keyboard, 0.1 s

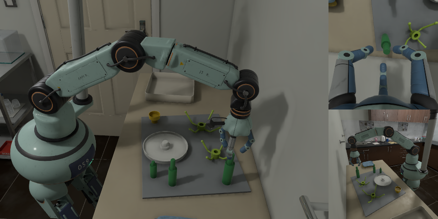R 236 635 699, 0 100 1, 45 -1 89, 52, tips 0 -34 147, 29 17 147, -29 17 147. Base. Camera 818, 0 56 83, 100 0 0

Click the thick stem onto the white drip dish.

> d2 w2
